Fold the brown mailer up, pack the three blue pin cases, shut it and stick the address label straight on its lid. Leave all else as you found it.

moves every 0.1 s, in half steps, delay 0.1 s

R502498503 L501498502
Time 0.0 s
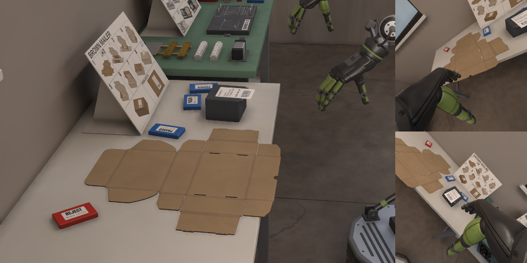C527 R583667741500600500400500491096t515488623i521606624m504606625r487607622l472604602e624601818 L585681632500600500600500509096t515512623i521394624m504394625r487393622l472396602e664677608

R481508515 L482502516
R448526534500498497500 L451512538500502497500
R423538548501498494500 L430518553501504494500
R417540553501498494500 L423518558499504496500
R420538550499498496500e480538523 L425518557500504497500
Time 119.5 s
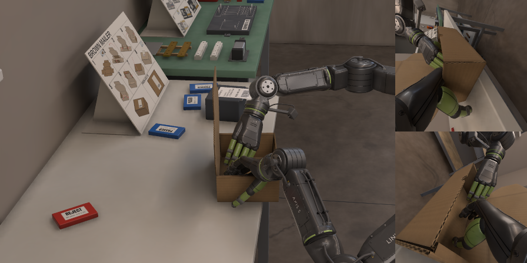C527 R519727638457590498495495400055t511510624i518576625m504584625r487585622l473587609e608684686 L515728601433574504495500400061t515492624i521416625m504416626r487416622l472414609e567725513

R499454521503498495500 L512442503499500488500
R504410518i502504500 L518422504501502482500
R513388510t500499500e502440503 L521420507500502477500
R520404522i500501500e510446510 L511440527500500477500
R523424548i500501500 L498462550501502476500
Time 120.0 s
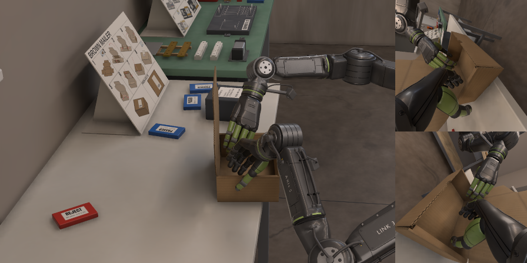C527 R519712641460591498496496400059t515510624i521583626m504584625r487585622l473587609e608676686 L518714602443582503494500400060t515491624i521416625m504416626r487415622l473413609e560716519

R524452575 L489484567503502478500
R527474589 L487494571502502480500
R520490561 L493498546503502488500
hold
R502498496
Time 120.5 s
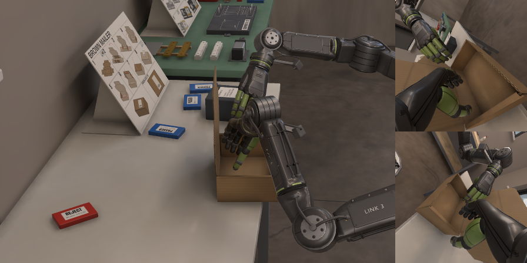C527 R525701659459591499496496400060t515509624i521584626m504584625r487585622l473587609e615671693 L517710617460592505493502400060t515491624i521416625m504416626r487415622l473413609e555709536

hold
R502498499 L502498499
hold
R503498500
R504496499 L504496499
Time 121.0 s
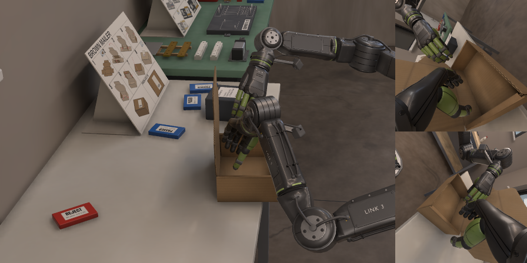C527 R525700659460591499496497400060t515509624i521584626m504584625r487585622l473587609e615671693 L517710617460592506493503400060t515491624i521416625m504416626r487415622l473413609e555709536

R506496498
R504496499 L503496498
hold
hold
R521498507498514497500e522494521 L504524505
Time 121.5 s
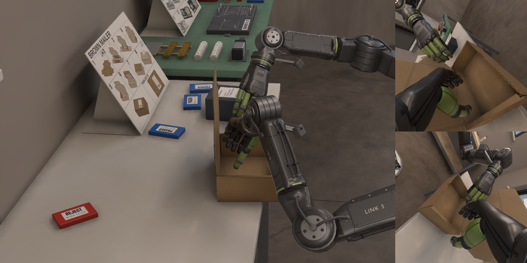C527 R526700659460591499496497400060t515509624i521584626m504584625r487585622l473587609e615671693 L517709617460591506493503400060t515491624i521416625m504416626r487415622l473413609e555709536

R540496515494528492500e544492539 L505550509
R548496518493534491500e555494543 L506560511
R546498517494534489500e549494536 L501558507500498500500
R545496515494534489500e554490533 L490554503
R545496515493532491500 L477544500
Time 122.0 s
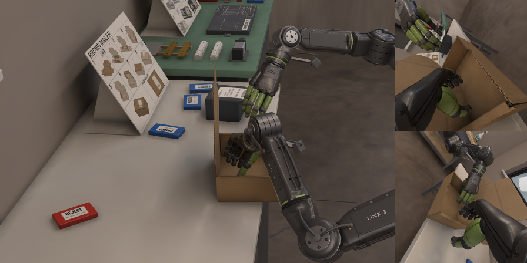C527 R536700663467594504469493405060t515509624i521584626m504584625r487585622l473587609e626669702 L517723619460592505494503400060t515491624i521416625m504416626r487415622l473413609e558716535

R544496517493532491500 L458522505501504502500
R545496518493534491500 L442504510501508502500
R545496518494534489500 L433496512500508500500
R545496518494532489500 L433496512500508500500
R545496515493532491500 L433496512501508502500
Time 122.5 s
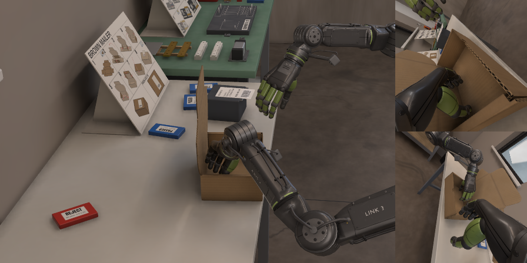C527 R549699668478597506440492420060t515509624i521584626m504584625r487585622l473587609e641667709 L503728622461592507488502401060t515491624i521416625m504416626r487415622l473413609e557714539

R544496517494534492500 L432496511501506502500
R544496517495534491500e544488511 L432496511501506502500
R545496518494534489500e543490509 L437496511501506502500
R545494518494534489500e542492508 L455496508501504502500
R544496517493532491500 L476498501
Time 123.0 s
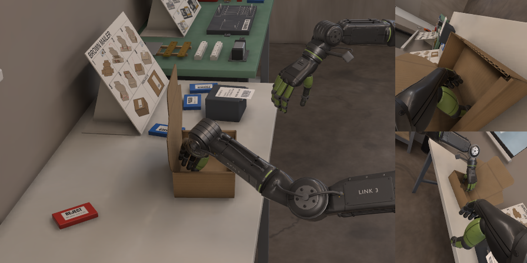C527 R560699673487599506420493441060t515509624i521584626m504584625r487585622l473587609e654665713 L487727625461592509482503402060t515491624i521416625m504416626r487415622l473413609e554701552

R545496515493532491500 L483498501
R545496515494534489500 L490492500
R545496518494534489500 L508462497
R541496516494530489500 L527430492
R526496507498518494500 L528408490
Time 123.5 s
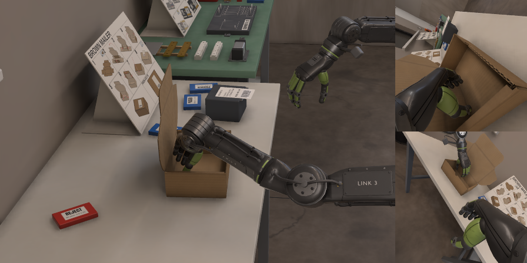C527 R574699678498600501404499472060t515509624i521584626m504584625r487585622l473587609e665665714 L484722626461591510482503402060t515491624i521416625m504416626r487415622l473413609e554694556

R510496500500506497500 L523404490
R502498499 L526416475501494494500
L538438455501486489500
L548466432502478486500
L554486417500472484500
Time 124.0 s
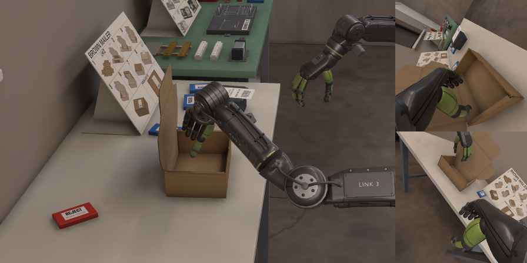C527 R576699679501600500403501478060t515509624i521584626m504584625r487585622l473587609e667665714 L492701619464593508489504401060t515491624i521416625m504416626r487415622l473413609e551691548

L557498411501470482500
L559500413501470482500
L557500414501470482500
L557498414502470480500
L555498415502472480500
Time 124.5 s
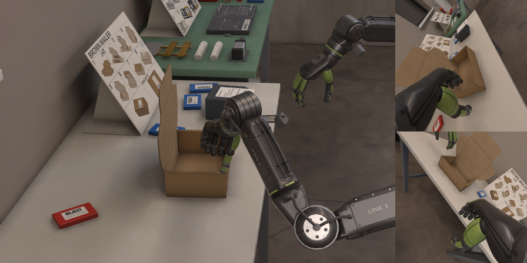C527 R576699679501600500403501478060t515509624i521584626m504584625r487585622l473587609e667665714 L507700595478597501518505402060t515491624i521416625m504416626r487415622l473413609e553702528

L557500414501472482500
L556500413501470482500e525504419
L557498414501470482500e530490405
L557498414501470482500e538478396
L555498418501472482500e541480409
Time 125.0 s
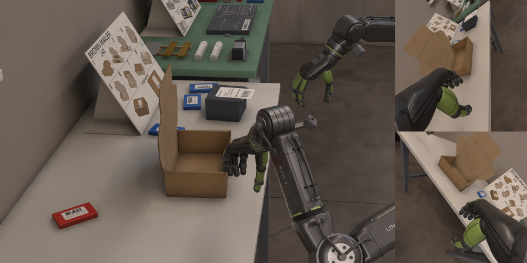C527 R576699679501600500403501477060t515509624i521584626m504584625r487585622l473587609e667665714 L521700574491600499543503410060t515491624i521416625m504416626r487415622l473413609e559705506

L533498451501484489500e526488452
L512500483
hold
hold
hold
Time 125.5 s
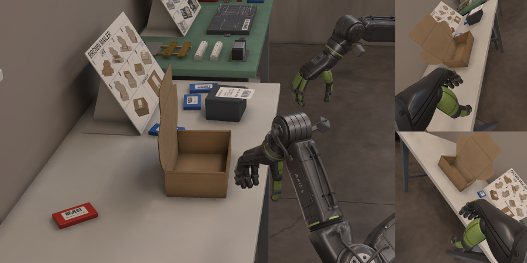C527 R576699679501600500403501478060t515509624i521584626m504584625r487585622l473587609e667665714 L528700563500600500554500416060t515491624i521416625m504416626r487415622l473413609e565702493

hold
hold
R502496496 L502498499
hold
R502498499
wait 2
L502498499 B503499502
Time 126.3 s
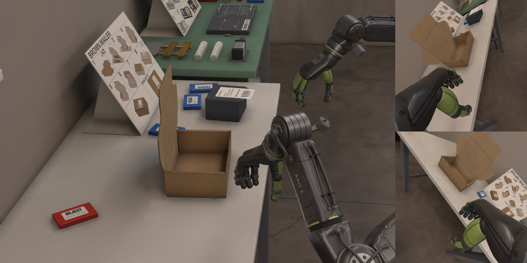C527 R576698678501600500403501477060t515509624i521584626m504584625r487585622l473587609e667665714 L528700563500600500554500416060t515491624i521416625m504416626r487415622l473413609e565702493

B512495507
B524490514
B536486521
B546482526
B553480530
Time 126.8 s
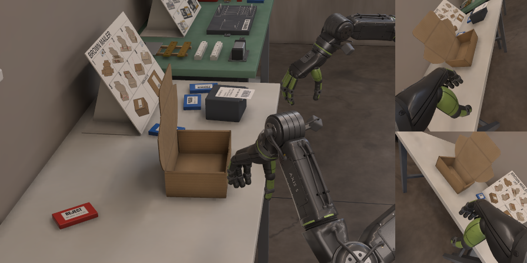C527 R565698682500600501404500474060t515509624i521584626m504584625r487585622l473587609e655665722 L523700564499600500557500418060t515491624i521416625m504416626r487415622l473413609e561702497

B557478532
B556479532
B555479532
B549481529
B540485523
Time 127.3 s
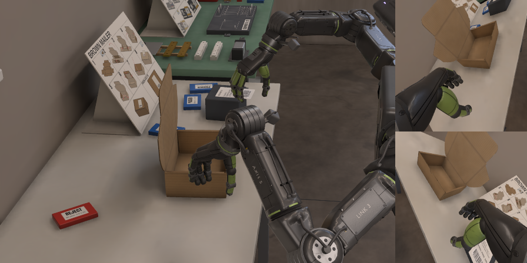C527 R533699691501600500407501464060t515509624i521584626m504584625r487585622l473587609e614665741 L503700570500600499566500425060t515491624i521416625m504416626r487415622l473413609e548702507

B529489517
B517493510
hold
hold
hold
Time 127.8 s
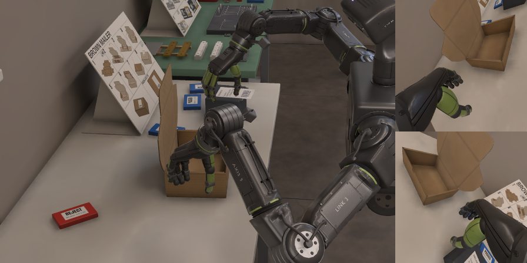C527 R512699694501600500410501457060t515509624i521584626m504584625r487585622l473587609e595665749 L491700571500600499571500429060t515491624i521416625m504416626r487415622l473413609e542702510

hold
hold
hold
hold
hold
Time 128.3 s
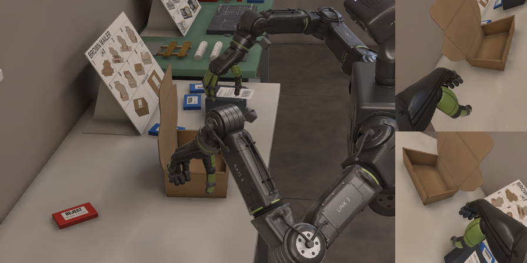C527 R513699694501600500410501457060t515509624i521584626m504584625r487585622l473587609e595665748 L491700571500600499571500429060t515491624i521416625m504416626r487415622l473413609e542702511

R473504501500484500500t500492500i500508500m500509500r500508500l500507498 L492494496510490497500t500508500i500491500m500491499r500491500l500493498
R441510506500468500500 L479490496522480495500
R428514506500464500500 L473490495526476495500m500494500l500494498
R430514505498464501500 L473490495526476495500
R433514505498462501500t500499500r500501500 L476488496526478495500
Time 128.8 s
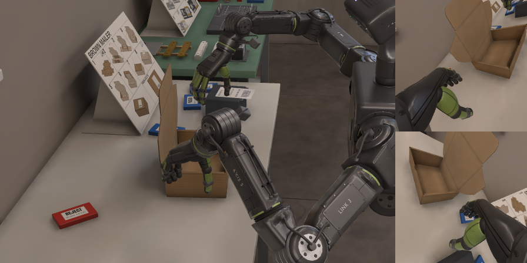C527 R502701695501600500419501442075t515502624i521592626m504593625r487592622l473593607e586665746 L487699571502599512579506439076t515498624i521408625m504408625r487407622l473406607e543704510

R433512505501462502500 L478488495525478493500
R431512506501464502500e427506456 L478488495525476493500
R431512506501464502500e422506447 L478490495526476495500
R434512506501464502500e419510436 L479490496525478496500
R435516505500466503500e419510426 L479490496525478496500
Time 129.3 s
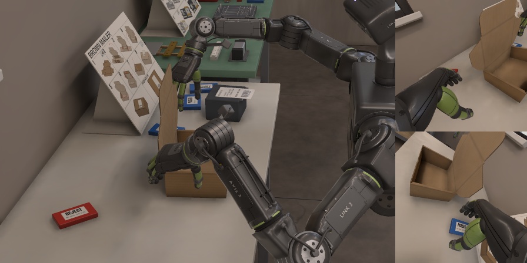C527 R483705697501600500444501417077t515501624i521592626m504593625r487593622l473593607e566668735 L480696571503593537591513460077t515499624i521407625m504407625r487406622l473405607e544707510

R452544504498474501500 L479492496525478493500
R472570504501484502500 L480490498525478493500
R489554506501492502500 L480488498525476496500
R498518504 L480490498525478496500
L489492499516486498500
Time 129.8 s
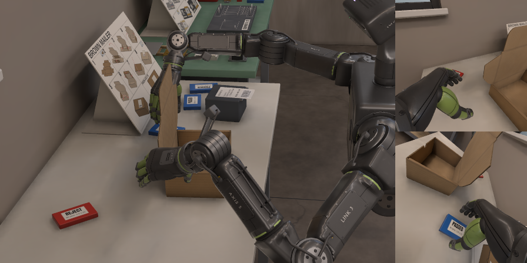C527 R472717698500600500463500407077t515501624i521592626m504593625r487593622l473593607e552674722 L474694570498582558598514484077t515499624i521407625m504407625r487406622l473405607e546711511

hold
hold
hold
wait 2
R502498503 L502498503
hold
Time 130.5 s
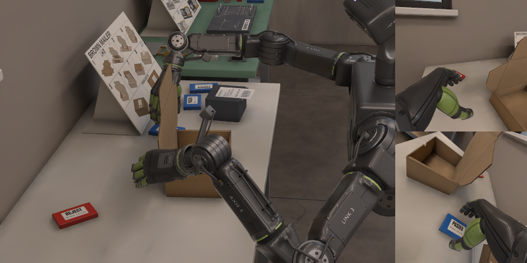C527 R471717698500600500463500407077t515501624i521592626m504593625r487593622l473593607e551674722 L472693570495577563599514491077t515499624i521407625m504407625r487406622l473405607e546713512

hold
hold
R502522499
R500546497
R500550497
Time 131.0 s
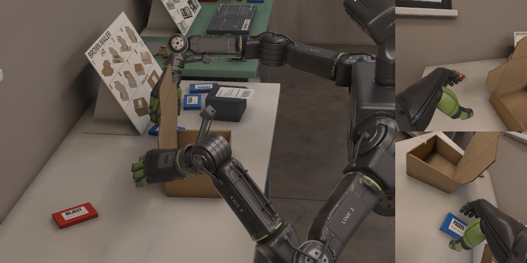C527 R471721698500600500463500407077t515501624i521592626m504593625r487593622l473593607e551675722 L472693571495577563599514491077t515499624i521407625m504407625r487406622l473405607e546713512

R502538499
R503522500
hold
hold
hold
Rt500511500i500489500m500488500r500489500l500489502
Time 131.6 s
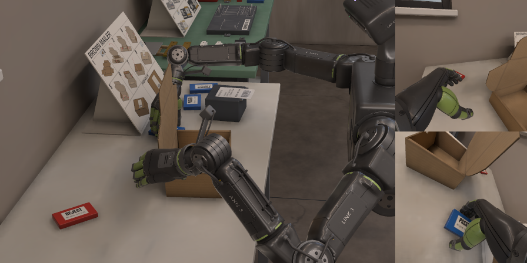C527 R471728697500600500463500407077t515501624i521592626m504593625r487593622l473593607e552680722 L472693571495577563599514491077t515499624i521407625m504407625r487406622l473405607e546713512

Rt500512500
Rt500511500i500490500m500488500r500489500l500491501
Rt501500500i500501500m500499500
Rt501505500i500499500m500500499r500499500
Rt501514498i499495499m500498499r500499499
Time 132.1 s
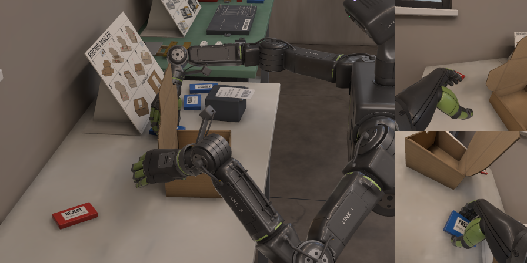C527 R471728697500600500463500407056t515511625i521582626m504582626r487582622l473582609e551680722 L472693571495577563599514491077t515499624i521407625m504407625r487406622l473405607e546713512

Rt501519498i499491499m500496499r500497499
hold
R503482500t500519497i500488499m500491499l499496500
R503454500i500487499
R502430499t500520497e495462494
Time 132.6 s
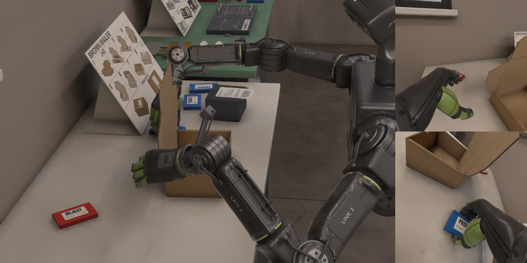C527 R471727698500600500463500407053t516514624i521582625m504582625r487582621l473580609e552680722 L472693571495577563599514491077t515499624i521407625m504407625r487406622l473405607e546713512

R502422499i500488499r501497500
R502438499
R503470500
L501498502
hold
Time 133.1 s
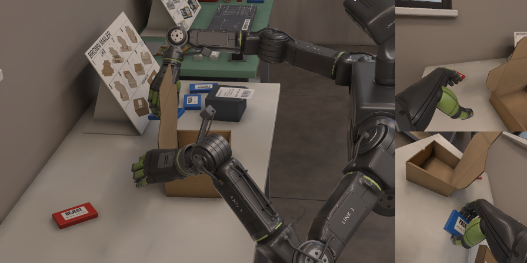C527 R471713697500600500463500407053t516513625i521581625m504581625r488580621l472577609e551672721 L472693571495577563599514491077t515499624i521407625m504407625r487406622l473405607e546713512

hold
R509456498500506500500
R519420498500512500500
R537434499501524502500
R553476499501534502500t499520497r500498500e565484569
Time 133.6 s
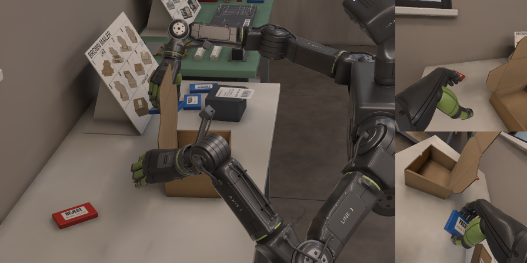C527 R473705697500600500459500409053t516513625i521581626m504581625r488579621l472577609e553668723 L471693571495577563599514491077t515499624i521407625m504407625r487406622l473405607e546713512

R560496498500538500500e573488567
R559498497498536501500e569492555
R558498495498536501500e567492546
R558494493498538501500
R557494491500538500500
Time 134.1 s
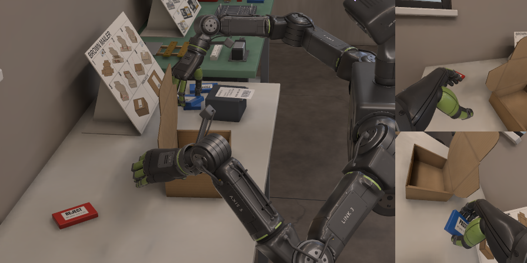C527 R487702697500600500431500428053t515513625i521581626m504581626r488578621l472577609e573665739 L472693571495577563599514491077t515499624i521407625m504407625r487406622l473405607e546713512

R552496485500538500500
R532496454500536500500
R514496420500534500500
R500496400500532500500t501521497r500498500e456462466
R495496394500532500500e443456453
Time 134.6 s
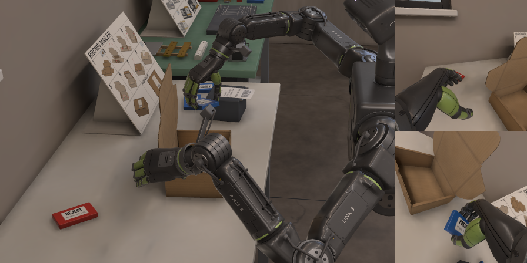C527 R498702689499600500412500453053t515513625i521581626m504581626r488578621l472577609e580662742 L472693571495577563599514491077t515499624i521407625m504407625r487406622l473405607e546713512

R494494393500532500500e434458442
R494494395500532500500e431460432
R494496393500532500500e431458419
R494496395498532501500e434460410
R494494395498532501500e436466400
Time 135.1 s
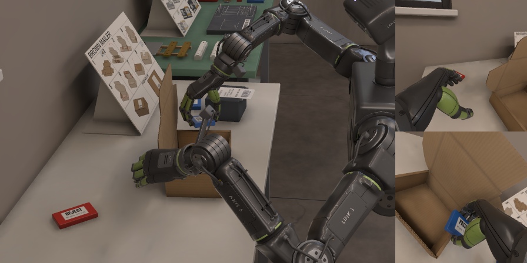C527 R495702657500600501401500484053t515513625i521581626m504581626r488577621l472577609e562650726 L472693571495577563599514491077t515499624i521407625m504407625r487406622l473405607e546713512

R495498397498530501500e443474395
R496526417501524502500e451494409
R497558441501518502500e458516431
R499584473e466536460
R502594493e475544484
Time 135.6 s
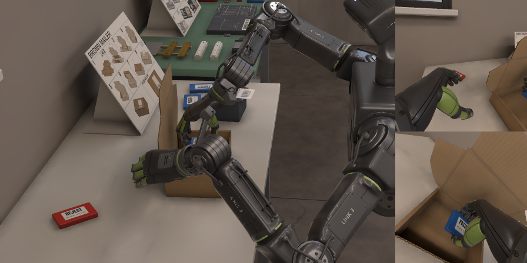C527 R493709632500600501400500508053t515513625i521581626m504581626r488577621l472577609e547647701 L472693570495577563599514491077t515499624i521407625m504407625r487406622l473405607e546712512

R504578502e482538494
R504550502e488526494
R504522502
R504508505
hold
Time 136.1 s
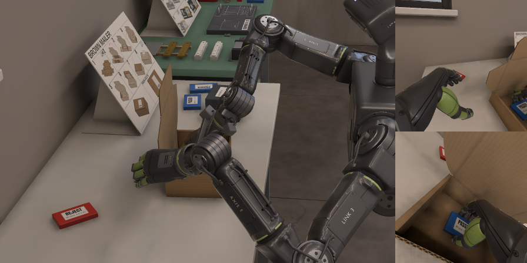C527 R493726631499600501400499509053t515513625i521581626m504581625r488577621l472577609e543654699 L472693571495577563599514491077t515499624i521407625m504407625r487406622l473405607e546712512

R502506503
R502508503t501516498i500491499m501494499r500500501
R504508505498502497500t500505500i500497500m500498500r500500501
Rt500499500i500501500m500501500r500501500l500501500
Rt500497500i500504500m500503500r500504500l500504500
Rt500496500i500505500m500505500r500506500l500506500
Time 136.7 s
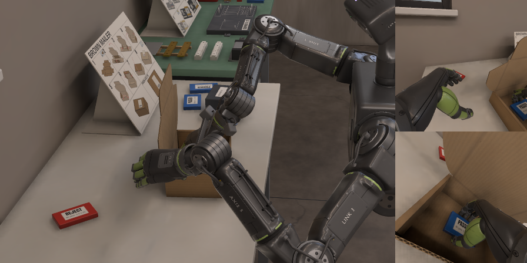C527 R493726631498600501400498509056t515510625i521582626m504582626r488576620l472578609e543655699 L472693571495577563599514491077t515499624i521407625m504407625r487406622l473405607e546713512

Rt500488499i500511500m500511500r500516501l501514499
R502506503t500490500m500509500r499517501l501511499
Rt500495500r499513500
R503488500r500504501l500503499
R503450500r500499501 L504496502
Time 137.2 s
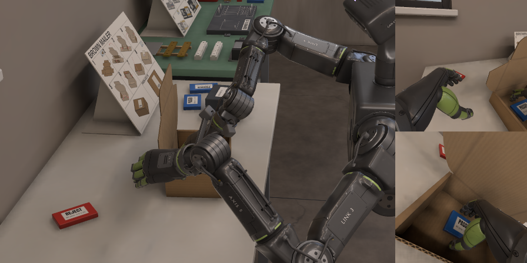C527 R493727632500600500400500510078t515500625i521593626m504593626r487596621l473593608e543655699 L472693571495577563599514491077t515499624i521407625m504407625r487406622l473405607e546713512

R502412503
R503398513e527450512
R505404526e532452521
R506434559
R509468589500498500500
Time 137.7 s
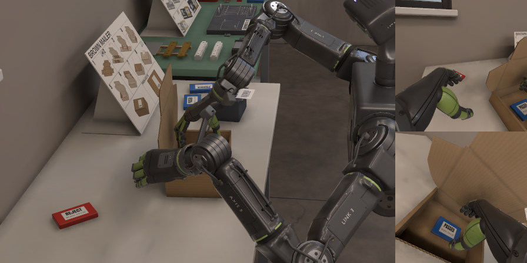C527 R494705635500600500400500510077t515501625i521593626m504593625r487594622l473595607e549645703 L472693571495577563599514491077t515499624i521407625m504407625r487406622l473405607e546713512

R510490607
R510494607500498500500e552512582
R509498605e557514575
R510496607502498499500e560520573
R512498605e560524567
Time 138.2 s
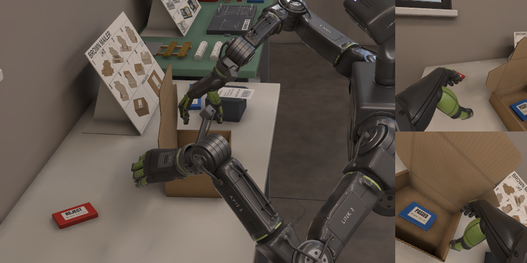C527 R496703664500600500400500508077t515501625i521593626m504593625r487593622l473595607e562647724 L472693571495577563599514491077t515499624i521407625m504407625r487406622l473405607e546713512

R510496607500498500500e565526563
R510498607e565528556
R510496607500498500500e564530549
R509496605e561530541
R508500603e554528533
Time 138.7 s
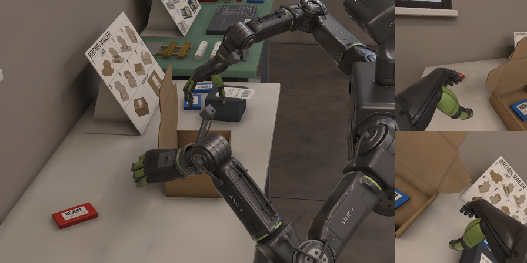C527 R498702693500600500400500506077t515501625i521593626m504593625r487593622l473595607e580655741 L472693571495577563599514491077t515499624i521407625m504407625r487406622l473405607e546713512

R496502605500498500500
R487504602
R479508603502498499500
R475508601
R474510602500498500500
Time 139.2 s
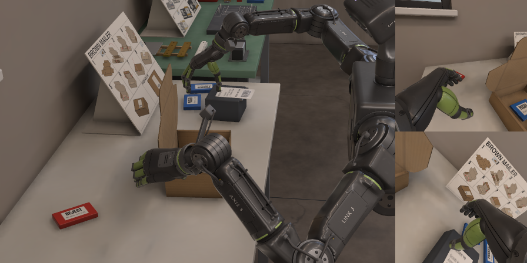C527 R495704721500600500400500504077t515501625i521593626m504593625r487593622l473595607e591662747 L472693571495577563599514491077t515499624i521407625m504407625r487406622l473405607e546713512

R476510598500496500500e494508499
R474508599e486504496
R475514594501498502500e481510495
R483544569501498502500e483518498
R491568540
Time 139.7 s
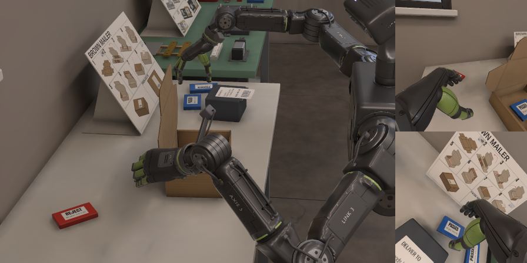C527 R488708748500600499400500502077t515501625i521593626m504593625r487593622l473595607e588665747 L472693571495577563599514491077t515499624i521407625m504407625r487406622l473405607e546713512

R497550515
R500516503
hold
R503496498
R503502498
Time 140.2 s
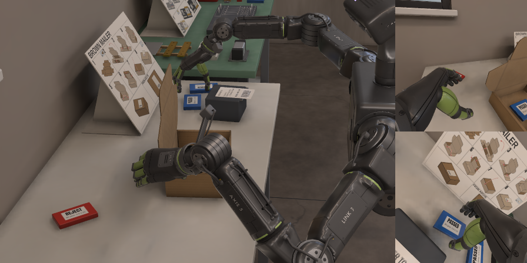C527 R487717751500600500400500502077t515501625i521593626m504593625r487593622l473595607e587669747 L472693571495577563599514491077t515499624i521407625m504407625r487406622l473405607e546713512

R501522494
R500542490
R501548492
R502538496
R502520499
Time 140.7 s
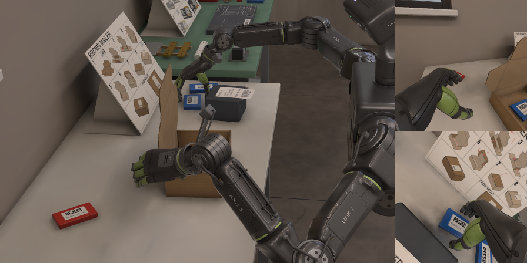C527 R487726750500600500400500502077t515501625i521593626m504593625r487593622l473595607e587671747 L472693571495577563599514491077t515499624i521407625m504407625r487406622l473405607e546713512

R502504499
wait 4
R500498497
hold
hold
hold
Rt500510500i500489500m500488500r500489500l500489502
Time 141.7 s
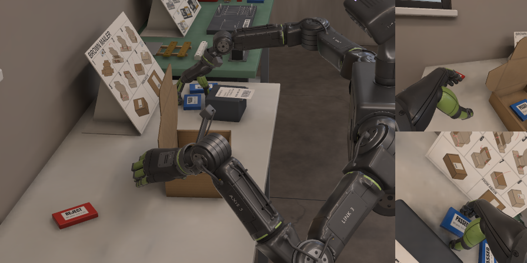C527 R487728749500600500400500502077t515501625i521593626m504593625r487593622l473595607e587672747 L472693571495577563599514491077t515499624i521407625m504407625r487406622l473405607e546713512

hold
Rt500510500i500490500m500488500r500489500
Rt500504500i500501500m500499500l500496500
Ri500499500m500500499
Rt501509499i499495499m500498499
Rt501517498i499491499m500495499r500497499
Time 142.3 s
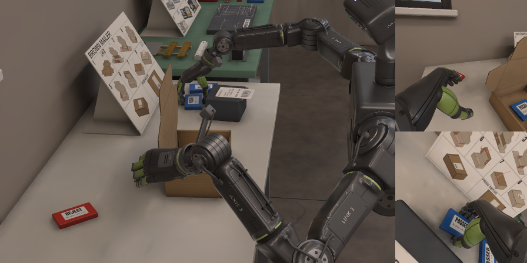C527 R487728749500600500400500502057t515511625i521583626m504582626r487581622l473582609e586672747 L472693571495577563599514491077t515499624i521407625m504407625r487406622l473405607e546713512

Rt501517498
R503482500t501520497i500488499m500491499l500495500
R503454500
R499430498t500520497e502472496
R500422497
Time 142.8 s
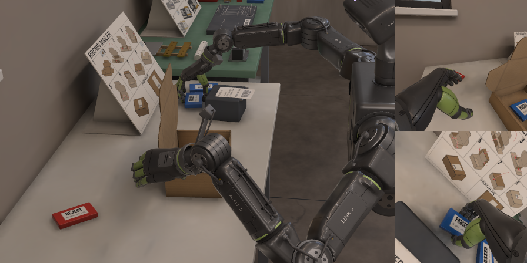C527 R487724750500600500400500502053t516513625i521580625m504580625r487581621l473577609e587672747 L472693571495578563599514491077t515499624i521407625m504407625r487406622l473405607e546713512

R500438497
R502468499
hold
hold
hold
